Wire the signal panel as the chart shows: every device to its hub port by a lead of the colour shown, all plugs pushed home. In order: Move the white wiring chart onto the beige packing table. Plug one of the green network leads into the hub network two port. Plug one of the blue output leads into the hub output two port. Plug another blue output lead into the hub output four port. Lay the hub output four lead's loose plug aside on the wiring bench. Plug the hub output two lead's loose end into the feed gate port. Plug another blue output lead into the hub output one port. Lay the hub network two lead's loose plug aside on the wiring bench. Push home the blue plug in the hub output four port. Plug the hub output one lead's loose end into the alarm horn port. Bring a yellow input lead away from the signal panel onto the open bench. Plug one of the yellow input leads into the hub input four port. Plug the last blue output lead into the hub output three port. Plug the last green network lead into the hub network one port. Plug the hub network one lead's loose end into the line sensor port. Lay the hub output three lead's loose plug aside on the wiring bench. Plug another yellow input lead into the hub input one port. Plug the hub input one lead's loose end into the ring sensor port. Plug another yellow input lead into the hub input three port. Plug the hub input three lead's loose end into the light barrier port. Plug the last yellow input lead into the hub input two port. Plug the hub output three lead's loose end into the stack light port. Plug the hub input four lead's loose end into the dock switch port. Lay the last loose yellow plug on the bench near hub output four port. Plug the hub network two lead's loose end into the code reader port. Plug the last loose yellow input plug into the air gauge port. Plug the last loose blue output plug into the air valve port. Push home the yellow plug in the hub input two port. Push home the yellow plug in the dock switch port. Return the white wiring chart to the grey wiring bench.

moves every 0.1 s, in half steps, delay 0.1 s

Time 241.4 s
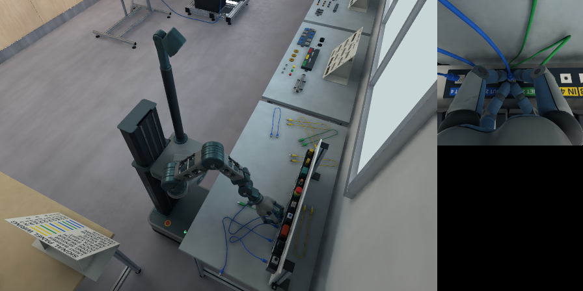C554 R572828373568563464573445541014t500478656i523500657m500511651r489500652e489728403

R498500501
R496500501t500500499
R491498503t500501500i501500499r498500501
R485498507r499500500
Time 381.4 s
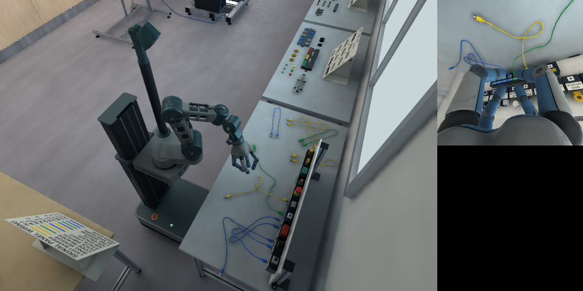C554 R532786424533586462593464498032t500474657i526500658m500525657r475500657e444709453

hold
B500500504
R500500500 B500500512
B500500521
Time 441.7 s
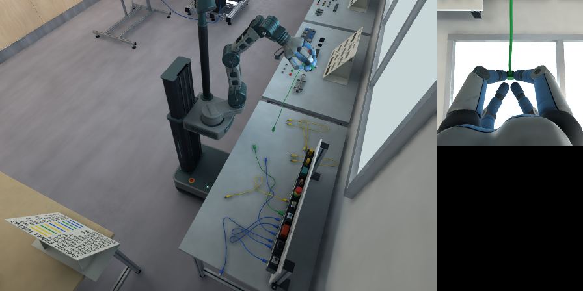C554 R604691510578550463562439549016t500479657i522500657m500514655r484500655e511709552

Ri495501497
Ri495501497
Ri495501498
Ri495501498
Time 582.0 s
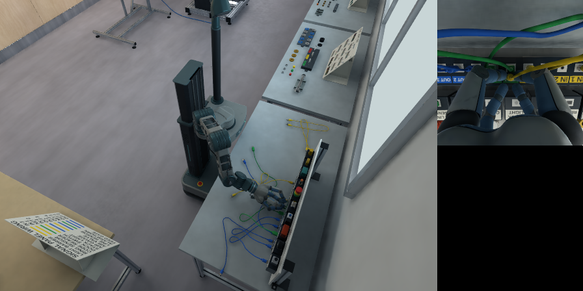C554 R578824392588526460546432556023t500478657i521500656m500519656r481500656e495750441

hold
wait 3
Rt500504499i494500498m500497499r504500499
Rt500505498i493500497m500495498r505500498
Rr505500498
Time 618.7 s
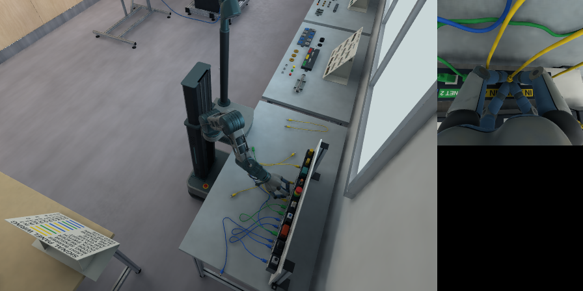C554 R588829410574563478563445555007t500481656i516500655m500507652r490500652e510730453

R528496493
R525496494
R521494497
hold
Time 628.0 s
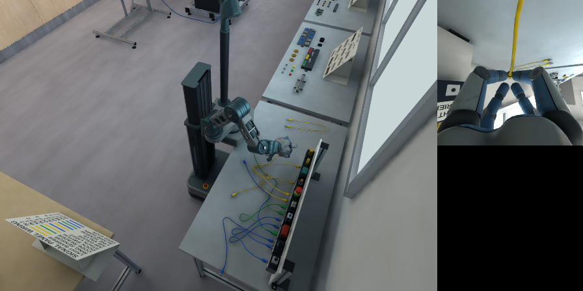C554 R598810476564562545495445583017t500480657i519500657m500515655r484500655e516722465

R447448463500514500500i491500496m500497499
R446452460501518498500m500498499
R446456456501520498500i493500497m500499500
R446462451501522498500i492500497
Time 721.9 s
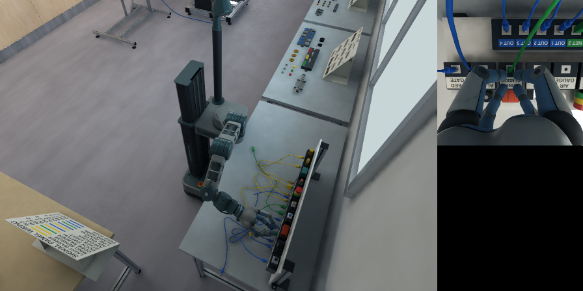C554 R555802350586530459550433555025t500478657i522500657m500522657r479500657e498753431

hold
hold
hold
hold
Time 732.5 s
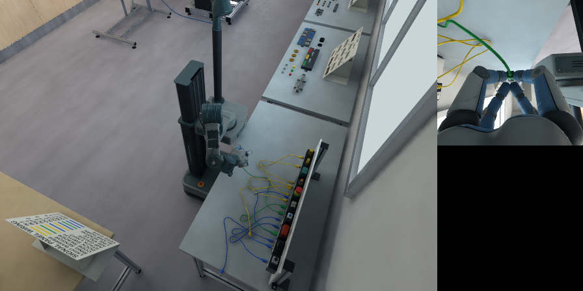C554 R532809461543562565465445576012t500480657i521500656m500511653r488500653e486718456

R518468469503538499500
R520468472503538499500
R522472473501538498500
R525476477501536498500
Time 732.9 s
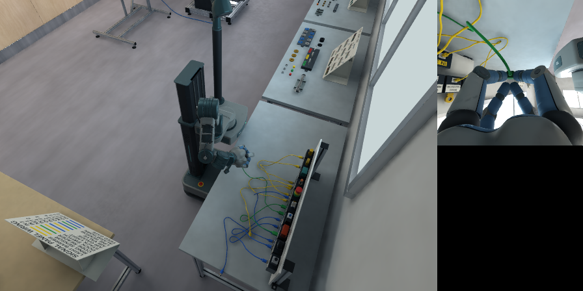C554 R536802454560562551488444582012t500480657i521500656m500511653r488500653e483715462

R528478480501536498500
R529480481501538498500
R528482483501538498500
R530484484499538497500
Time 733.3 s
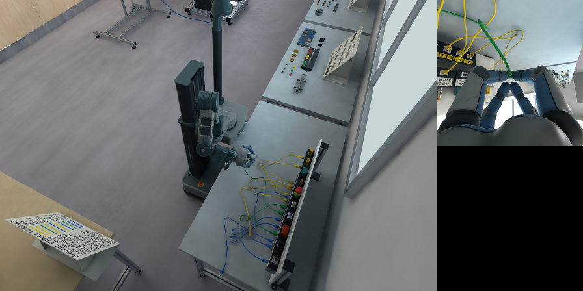C554 R542797449572561533510444582012t500480657i521500656m500511653r488500653e483712470

R535488484499538497500e501488547
R537490483499538497500e497490547
R541490484501538498500e499492548
R546494483501538498500e496494549
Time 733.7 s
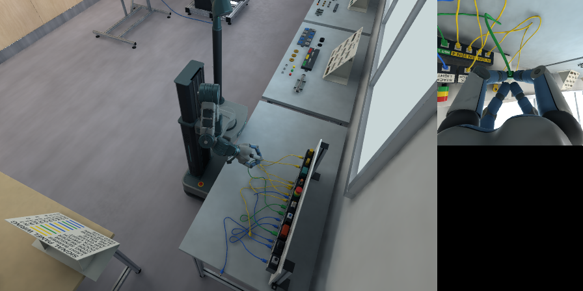C554 R549794444579560511532443576012t500480657i521500656m500511653r488500653e484709480

R556500481498538499500e493498541
R563504480498540499500e496498531
R570510479500540500500e504498520
R575518479500538500500e518500504
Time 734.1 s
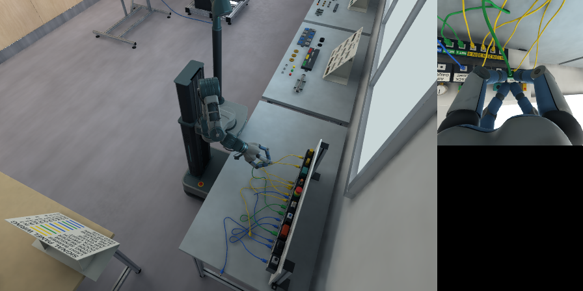C554 R561794439580559489551443564012t500480657i521500656m500511653r488500653e483708488

R578524476498534499500e537502484
R582528473498528499500e555504469
R578530472497520501500e563508462
R569528473497512501500e562514464
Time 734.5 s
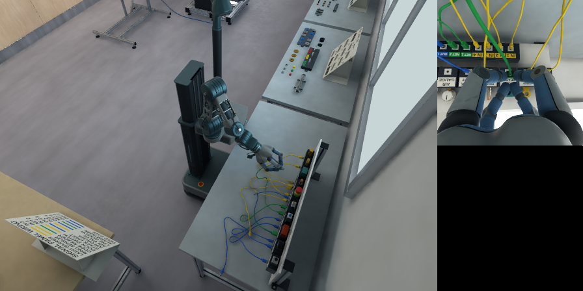C554 R577799433575559470565442550012t500480656i521500656m500511653r488500653e491709484

R551520478e550514471
R537516483500502500500e537512478
R520510490
hold
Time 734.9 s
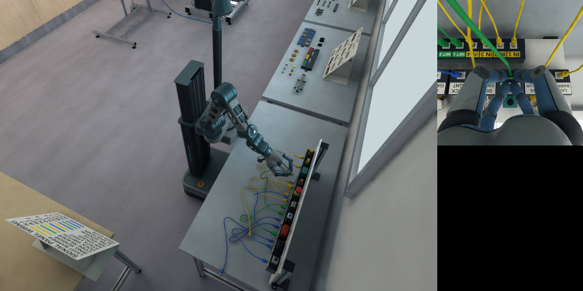C554 R589803428574558466567442546012t500480656i521500656m500511653r488500653e501712478

hold
hold
R505502498500502504500t500510496i485499493m500494497r506500497
R511502496501502507500t500519490i472499484m500481488r519500488
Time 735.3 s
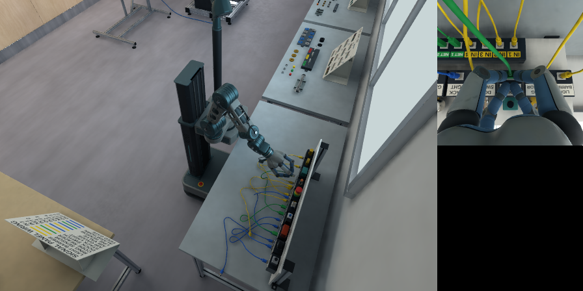C554 R590804428573558466567443546012t500480656i521500656m500511653r488500653e502712477

R513502495t500528482i459499470m500469475r531500475
R512500495i459499469m500470475r530500475
Rt500527482i459499469
Ri459499469
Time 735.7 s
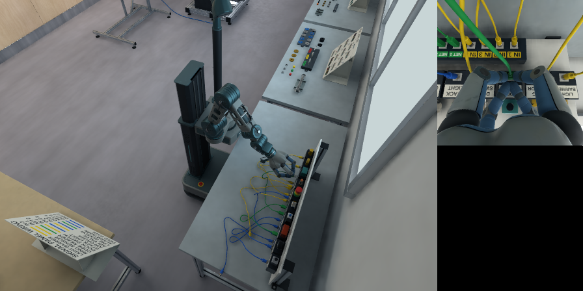C554 R592804427571561465570444545007t500482655i520500656m500508651r491500651e505712477

R500500500t500526483i459499469
hold
hold
R503502499
R505504498
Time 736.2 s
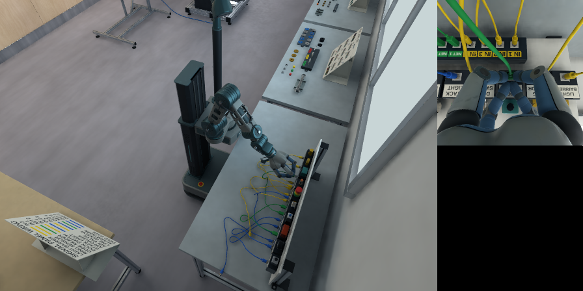C554 R592804427571561465570444545007t500483655i520500656m500508651r491500651e505712477

R509504495
R509500495
R512498495
R514498494
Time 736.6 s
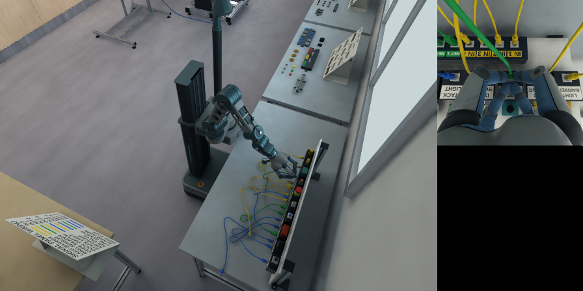C554 R594805426571561465570444545007t500483655i520500656m500508651r491500651e506712476

R520498492
R524496492
hold
R520500492
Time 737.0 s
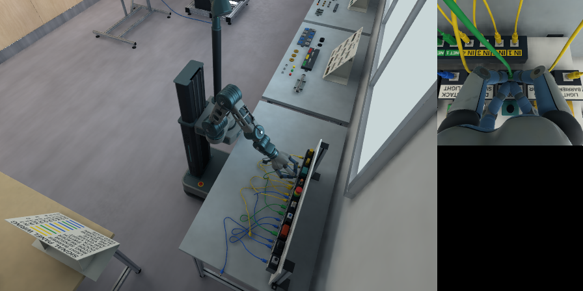C554 R595804426571562466570445545007t500482655i519500656m500508651r491500651e507713476

hold
hold
R511498496t500514492i477500487m500484489r516500489
R506498496t500501500i501500500m500499500r500500499
R504500497t500498500i502500500m500502500r498500500
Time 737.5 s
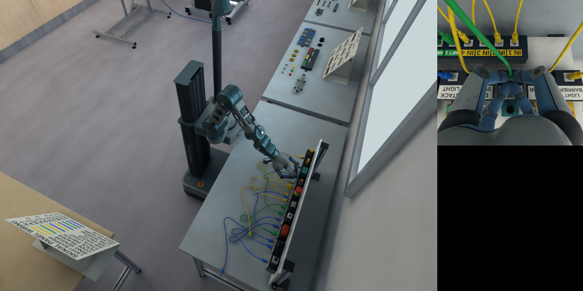C554 R595805425571562466570445545007t500482655i520500656m500508651r491500651e508713475

R501502498t500498500i502500500m500502500r498500500
R500502500m500501499
R499502502
hold
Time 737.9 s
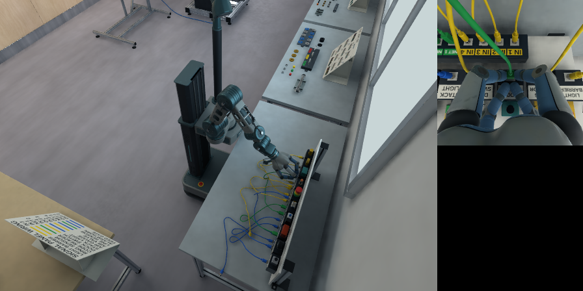C554 R595804425571561465570444545014t500479656i523500656m500512652r487500652e507713475

R497502501499498497500i499500499
R491500505495498491500t500501499
R486500506493500483500
R485502508491500478500
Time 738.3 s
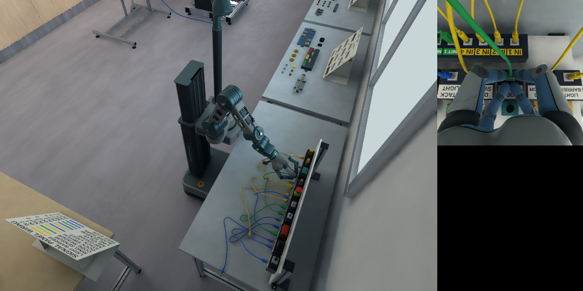C554 R595805426573558465568443547014t500479656i523500656m500512652r487500652e507713475

R485502508490500480500
R489500504495500487500
R497498501498500495500t500500501i499500500m500504501r497500501
Rt500498501i501500501m500508503r492500503
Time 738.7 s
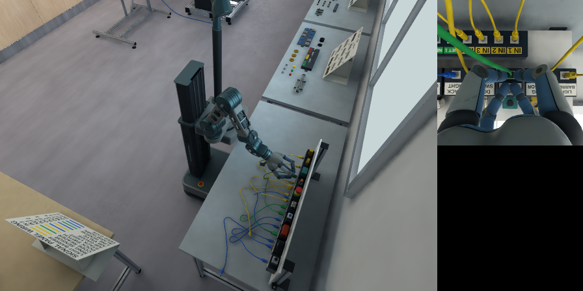C554 R592804427580546462560437550014t500479655i523500656m500512652r487500652e506715473

Rt500497502m500510504r491500504
Rt500497502i502500502m500509504r491500504
R505502498
R511502496m500504502
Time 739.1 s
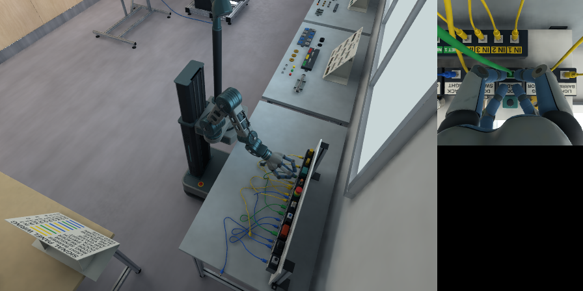C554 R592804427580546462560437550025t500477657i524500657m500521656r479500656e507715473

R513502495t500499500r498500501
R512502497
hold
R503500499r499500500
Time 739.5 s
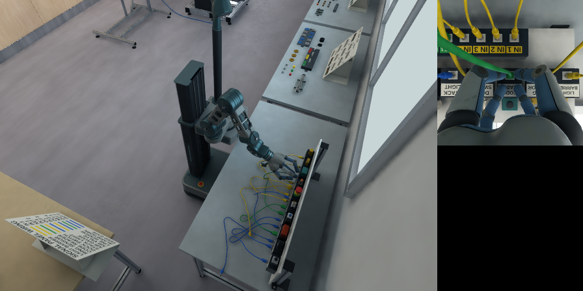C554 R594805426580546462559437550030t500475658i525500658m500524657r476500657e509715472

R503500499
Rt500505500i494500500m500496500r504500500
hold
Rt500505500i494500500m500496501
Rt500500499i500500499m500496500r504500500
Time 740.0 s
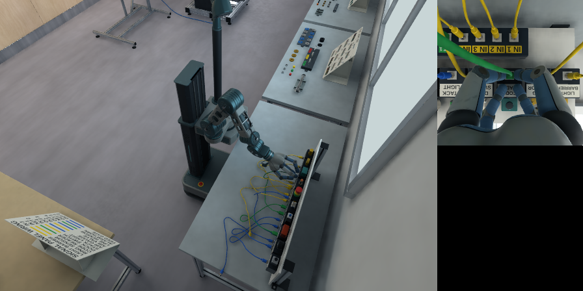C554 R595805426580546462560437550025t500478658i522500658m500521657r479500657e509715472

Rt500507496i489500494m500492496r508500496
Rt500519490i471500483m500475485r525500485
Rt500529483i458500470m500464472r536500472
Rt500530481i457500467m500467473r533500473
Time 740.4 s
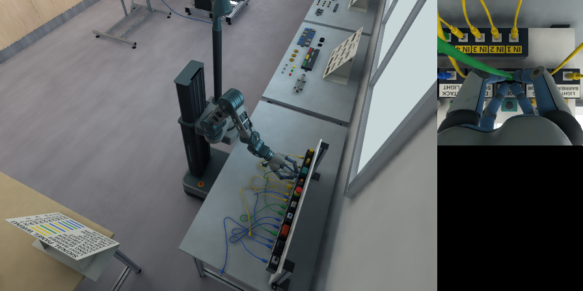C554 R595805426580546462560437550013t500480657i520500657m500511653r488500653e509715472

Rm500471475r529500476
hold
R498500499
hold
R498502499
hold
R498500499
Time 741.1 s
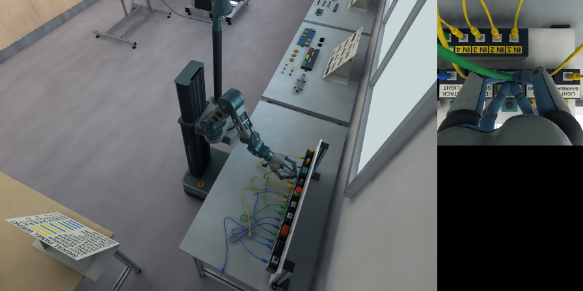C554 R595805426580546462559437550008t500481656i518500657m500508651r492500651e509715472

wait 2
R500500500
R503500499
R508500497
R512498495
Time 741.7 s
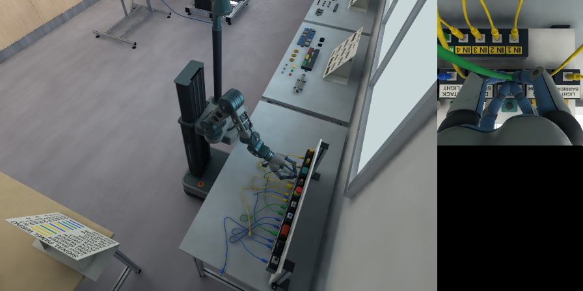C554 R595805426580546462560437550008t500481656i518500657m500508651r492500651e509716472

R517496493
R521496493
R524498492
R525496490
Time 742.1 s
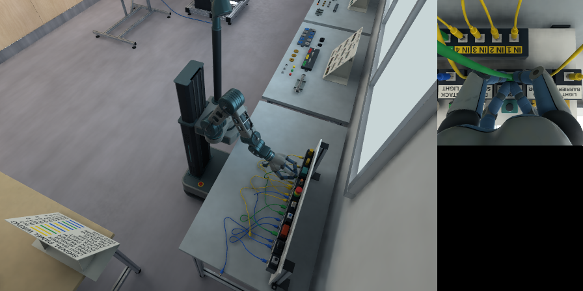C554 R596805426580546462560438550008t500481656i518500657m500508651r492500651e510715472

R520496492
hold
hold
R512498497t500515492i476500486m500484489r516500489
R505500498t500501500i501500500m500499500r501500500
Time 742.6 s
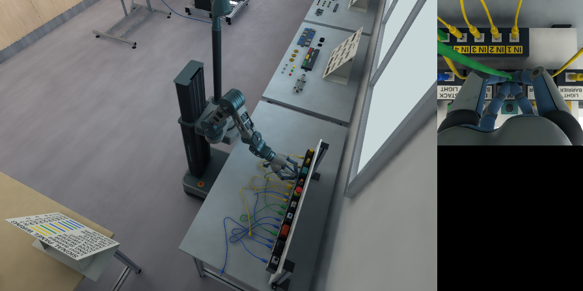C554 R596805425580547462561438550008t500481656i518500656m500508651r492500651e511716471

R503500499t500498500i502500500m500502500r498500500
R500502500t500497500i503500500m500503500r497500500
R501502503t500498499m500502499r498500499
R498502504
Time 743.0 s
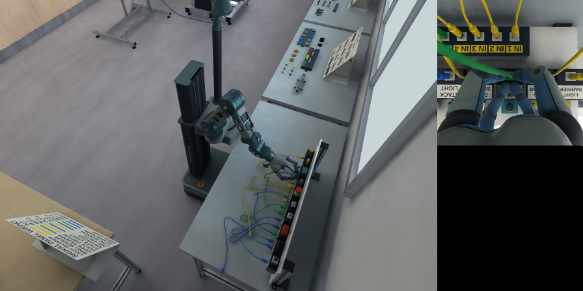C554 R596805425580546462560437550015t500478656i522500657m500512653r488500652e510716471

hold
R496500503
R490498506
R485496508
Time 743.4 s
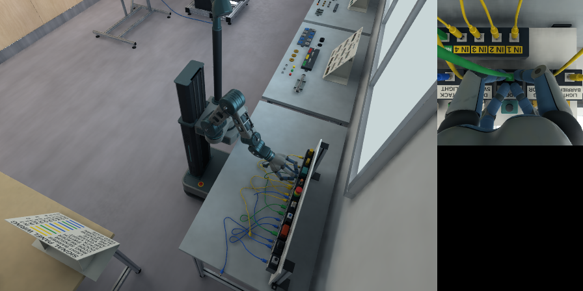C554 R596806426580546462560437550017t500477656i523500657m500513652r487500652e510716471

R477494511
R471488515t500497501i501500500m500510505r490500505e464494520
R458476522504500506500t500504499i490500496m500500501r500500501e438486541
R441462529506502510500t500501502i500500501m500508505r492500505e417478560
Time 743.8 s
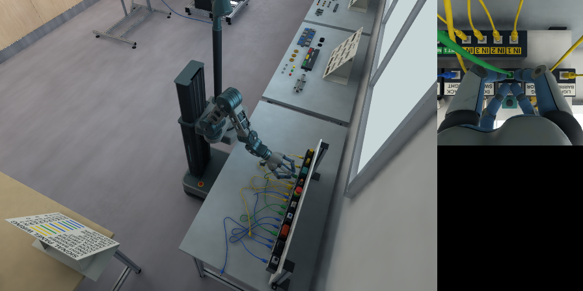C554 R591804428580546462560437550019t500476656i523500657m500514653r486500653e505715474

R427456527506504514500t500504499i492500497m500496499r503500499e403476571
R418458518509508518500t500499502i504500502m500506503r494500503e403482575
R409464500510516516500t500499501r496500502
R408476484508522515500i505500502
